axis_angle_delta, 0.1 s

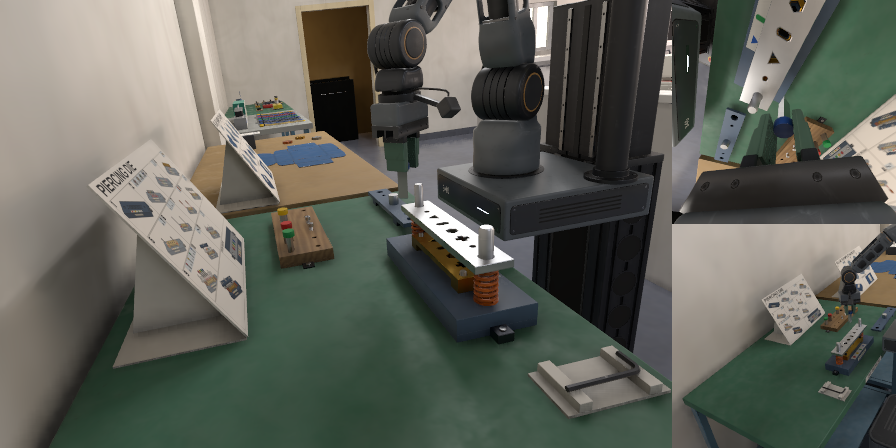R 354 163 200, 0 -1 -100, 79 62 0, 23. Base. Camera 592 870 371, -14 -93 -34, -98 19 -11

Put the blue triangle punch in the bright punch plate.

position: -3.1 3.2 -0.9; rotation: -0.10 0.21 0.97 2.1; gripper: 0.0
base: 0.0 0.0 0.0
